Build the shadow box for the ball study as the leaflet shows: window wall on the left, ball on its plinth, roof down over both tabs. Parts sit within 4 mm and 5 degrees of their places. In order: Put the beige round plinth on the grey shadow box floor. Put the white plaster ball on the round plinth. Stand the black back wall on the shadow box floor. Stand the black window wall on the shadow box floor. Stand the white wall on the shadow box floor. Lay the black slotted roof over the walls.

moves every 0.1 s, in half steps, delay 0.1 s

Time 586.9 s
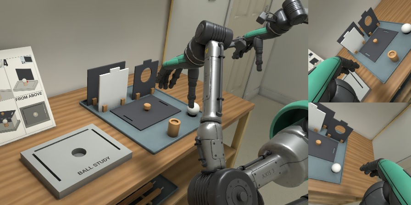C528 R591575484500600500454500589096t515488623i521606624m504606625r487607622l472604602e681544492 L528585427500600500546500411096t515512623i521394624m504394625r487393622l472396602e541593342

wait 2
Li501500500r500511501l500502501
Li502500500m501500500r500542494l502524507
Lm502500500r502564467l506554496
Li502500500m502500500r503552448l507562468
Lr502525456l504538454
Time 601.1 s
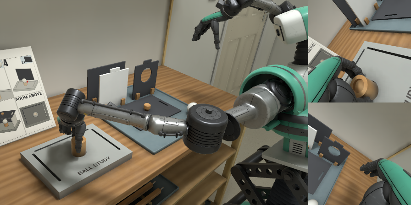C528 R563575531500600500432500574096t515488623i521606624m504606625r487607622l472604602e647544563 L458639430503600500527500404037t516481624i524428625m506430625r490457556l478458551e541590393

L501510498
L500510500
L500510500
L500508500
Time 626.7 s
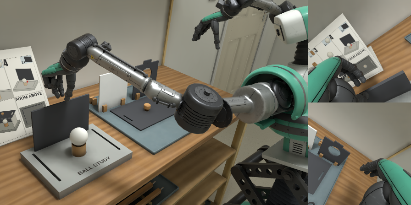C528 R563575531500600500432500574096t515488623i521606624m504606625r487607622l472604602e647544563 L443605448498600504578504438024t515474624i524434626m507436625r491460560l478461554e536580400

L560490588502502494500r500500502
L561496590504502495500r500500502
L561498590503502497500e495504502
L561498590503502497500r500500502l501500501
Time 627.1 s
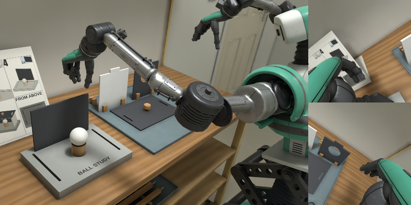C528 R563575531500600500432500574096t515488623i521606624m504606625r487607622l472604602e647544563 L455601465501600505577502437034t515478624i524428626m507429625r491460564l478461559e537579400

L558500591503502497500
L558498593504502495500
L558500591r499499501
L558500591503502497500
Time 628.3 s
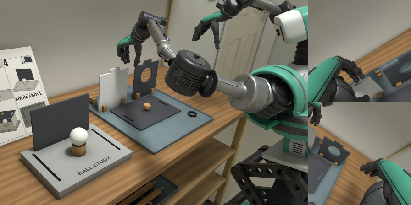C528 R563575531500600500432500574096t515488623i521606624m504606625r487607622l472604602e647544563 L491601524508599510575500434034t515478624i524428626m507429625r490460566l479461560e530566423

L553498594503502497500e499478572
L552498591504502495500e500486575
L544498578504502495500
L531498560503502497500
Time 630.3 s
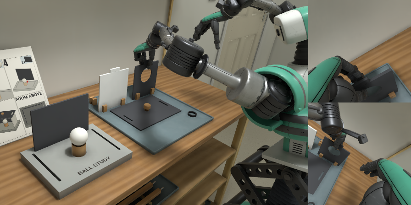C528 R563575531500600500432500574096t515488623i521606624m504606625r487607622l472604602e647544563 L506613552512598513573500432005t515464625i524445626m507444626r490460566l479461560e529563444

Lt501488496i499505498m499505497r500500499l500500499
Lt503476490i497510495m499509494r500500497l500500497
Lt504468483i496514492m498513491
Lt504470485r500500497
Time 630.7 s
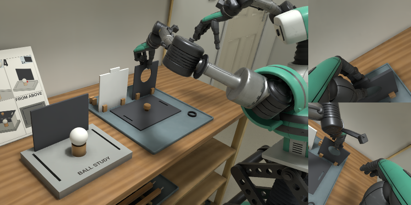C528 R563575531500600500432500574096t515488623i521606624m504606625r487607622l472604602e647544563 L506614552513598513573500432001t515462625i524446626m506446625r490460564l479461558e529563444

L501496498t504469485i496517493m499516492r500500497l501499498
L501490498l501499498
L500470500r500500497l501499498
L502452501m496514492r500500497l500500498
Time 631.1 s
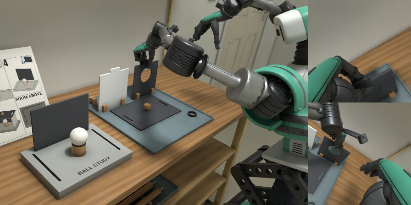C528 R563575531500600500432500574096t515488623i521606624m504606625r487607622l472604602e647544563 L506613551513598513573500432000t515462624i523447626m509447625r490460562l479460556e529563444

L503442499
L501448498r500499497l500500498e504490501
L500468500
L500490500
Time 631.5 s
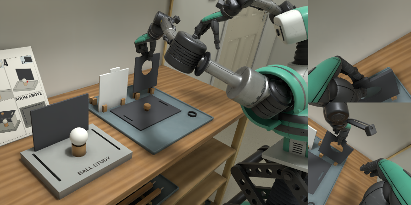C528 R563575531500600500432500574096t515488623i521606624m504606625r487607622l472604602e647544563 L506602551512598514573500432000t515462624i523447626m509447625r490459558l478460553e530560444

Li496515493m496515492r500499499l500499498
hold
Lt506469485r500499499
Lt508469486
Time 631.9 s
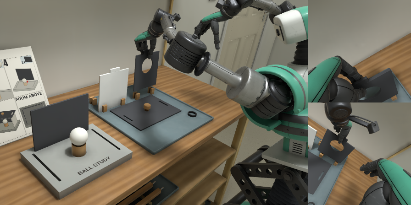C528 R563575531500600500432500574096t515488623i521606624m504606625r487607622l472604602e647544563 L506602552513598513573500432000t514461624i519446626m504448625r490458557l478459551e530560444

Li501517492m501513492
Lt506470486
Lt504471486i501518492m500512493
Lt501470486
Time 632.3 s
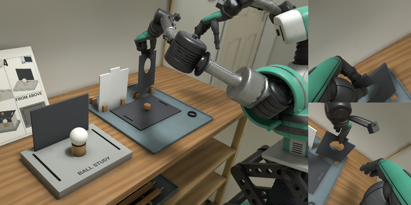C528 R563575531500600500432500574096t515488623i521606624m504606625r487607622l472604602e647544563 L506602551512598513573500432000t517461625i520446626m508448625r490458556l478459551e530560444

hold
hold
hold
hold
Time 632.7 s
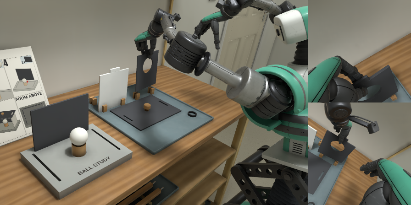C528 R563575531500600500432500574096t515488623i521606624m504606625r487607622l472604602e647544563 L506602551512598513573500432000t517462625i523446626m508447625r490458556l478459551e530560444

L501488479500490500500
L502478454500482500500
L500476419499476502500
L496480394499470502500
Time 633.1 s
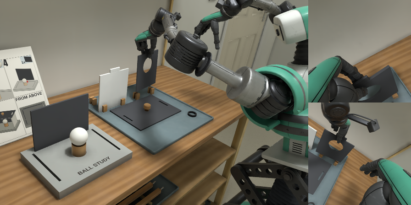C528 R562575532500600500432500574096t515488623i521606624m504606625r487607622l472604602e647544563 L506600547512598514578500437000t517462625i523446626m508447625r490458556l478459551e530559440

L491484384497468501500
L487486384498470499500e508526414
L482486387498472499500e509538418
L478486386497472501500
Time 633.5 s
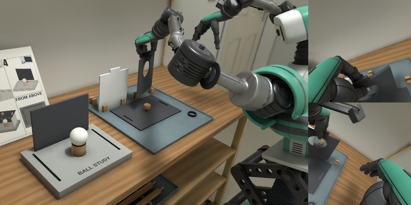C528 R563575531500600500432500574096t515488623i521606624m504606625r487607622l472604602e647544563 L505596524507598516589501455000t517462625i523446626m508447625r490458556l478459551e532562421

L473484386496472501500
L471484387496472501500
L466484390497474501500
L463486391497474501500
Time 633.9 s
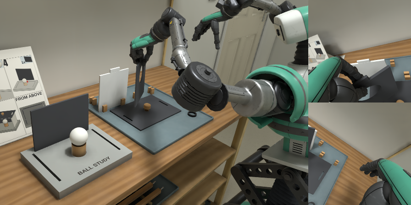C528 R563575531500600500432500574096t515488623i521606624m504606625r487607622l472604602e647544563 L499593501503599517597502474000t517462625i523446626m508447625r490458556l478459551e535571406

L459484391496472499500
L456482392496472499500
L452482393497474501500
L449484394497474501500
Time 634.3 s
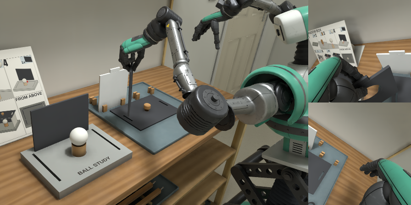C528 R563575531500600500432500574096t515488623i521606624m504606625r487607622l472604602e647544563 L490590476499599516600501496000t517462625i523446626m508447625r490458556l478459551e540584395

L446484397497474501500
L443482400497472501500
L438484401497472501500
L436484402497472501500
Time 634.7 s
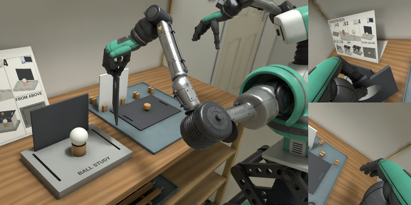C528 R563575531500600500432500574096t515488623i521606624m504606625r487607622l472604602e647544563 L478587455496599515599502515000t517462625i523446626m508447625r490458556l478459551e542589392

L432488405497472501500
L430490406497472503500
L425494409497470503500
L423500412497470501500
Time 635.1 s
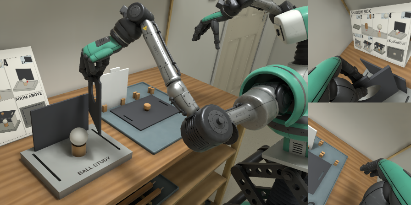C528 R563575531500600500432500574096t515488623i521606624m504606625r487607622l472604602e647544563 L465585437493599514595503532000t517462625i523446626m508447625r490458556l478459551e542589392

L419510417497468501500
L419522424497468503500
L428540435497470503500
L440556448497472503500
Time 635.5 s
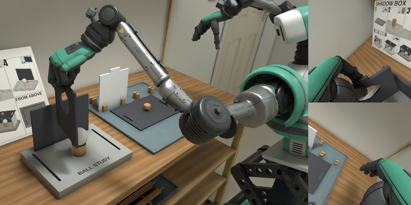C528 R563575531500600500432500574096t515488623i521606624m504606625r487607622l472604602e647544563 L449587420490599511585503552000t517462625i523446626m508447625r490458556l478459551e540584394

L459560466497478503500
L478556484497486501500
L492544493
L499530497499498502500
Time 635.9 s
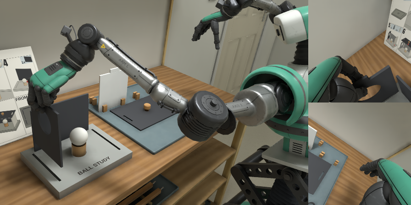C528 R562575531500600500432500574096t515488623i521606624m504606625r487607622l472604602e647544563 L440599412488599508576504565000t517462625i523446626m508447625r490458556l478459551e539583395

L500522500
L500518500
hold
hold
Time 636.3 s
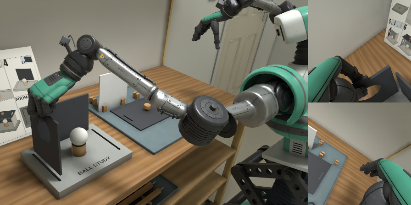C528 R563575531500600500432500574096t515488623i521606624m504606625r487607622l472604602e647544563 L439605412487599507575505566000t517462625i523446626m508447625r490458556l478459551e540586394

hold
hold
hold
L496506501499496497500
L491510501497494497500
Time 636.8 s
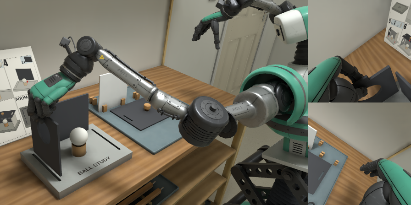C528 R563575531500600500432500574096t515488623i521606624m504606625r487607622l472604602e647544563 L439606412487599507575505566000t517462625i523446626m508447625r490458556l478459551e540586394

L493508502497496497500
hold
hold
hold
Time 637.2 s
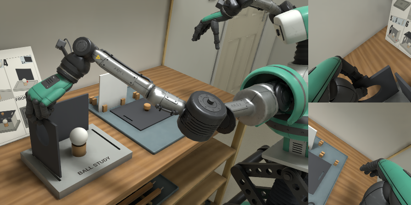C528 R562575531500600500432500574096t515488623i521606624m504606625r487607622l472604602e647544563 L438607412489599505574505568000t517462625i523446626m508447625r490458556l478459551e539583396

hold
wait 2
L501500498
L501504498
L500508500
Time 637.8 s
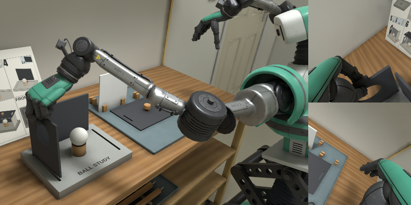C528 R563575531500600500432500574096t515488623i521606624m504606625r487607622l472604602e647544563 L438607412489599505574505568000t517462625i523446626m508447625r490458556l478459551e539584396

L497508503
L496506505
L496504505
L499506502
